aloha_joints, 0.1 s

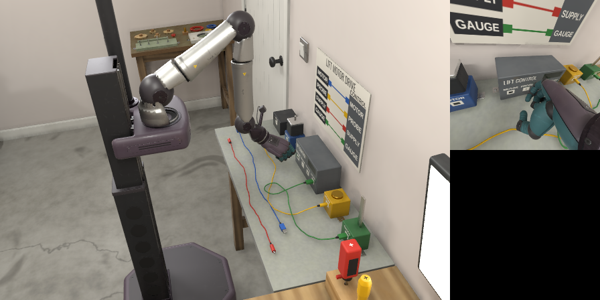R joints -8 62 -8 120 4 -45 49, 510 15 79, 26 34 -90, 80 -60 0, 11, tips 17 28 106, 17 65 108, 6 43 74, -10 40 66, -21 39 60. Torso joints 827. Base. Camera 83 -1287 1044, 12 82 -56, 98 -19 -7
[-0.145, 1.078, -0.140, 2.103, 0.074, -0.780, 0.852, 0.11, 0.017, 0.028, 0.106, 0.017, 0.065, 0.108, 0.006, 0.043, 0.074, -0.010, 0.040, 0.066, -0.021, 0.039, 0.060, 0.827, 0.000, 0.000, 0.000]

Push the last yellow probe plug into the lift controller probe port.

[-0.263, 1.097, -0.091, 2.090, 0.100, -0.794, 0.791, 0.11, 0.017, 0.028, 0.106, 0.017, 0.065, 0.107, 0.006, 0.044, 0.074, -0.010, 0.040, 0.065, -0.021, 0.039, 0.060, 0.827, 0.000, 0.000, 0.000]
